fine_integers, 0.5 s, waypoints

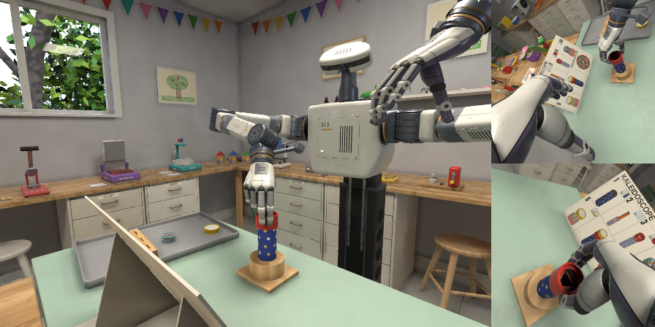R 545 24 165, 0 0 -100, 79 62 0, 49, tips 15 13 125, 24 77 125, 6 77 125, -10 43 56, -22 42 51. L 498 322 403, 0 0 -100, -66 75 0, 96, tips 15 12 123, 21 -106 124, 4 -106 125, -13 -107 122, -28 -104 102. Base. Camera 1016 450 389, -68 -72 -14, -73 69 -2
54481,2410,16517,13717,28249,17,4939,1477,1280,12452,2416,7698,12525,629,7739,12522,-1004,4303,5615,-2207,4164,5070,49838,32216,40285,-11130,29345,-16,9600,1510,1201,12308,2106,-10566,12423,400,-10619,12530,-1251,-10691,12154,-2811,-10438,10221,0,0,0

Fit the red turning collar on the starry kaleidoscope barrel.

54481,2410,15317,13730,28312,-53,3435,1914,5584,11149,2115,5476,12014,519,5515,11811,-1015,4324,5610,-2177,4164,5061,49841,32199,40280,-11127,29345,-16,9600,1510,1200,12308,2106,-10566,12423,401,-10619,12530,-1251,-10691,12154,-2811,-10438,10221,-1,48,1
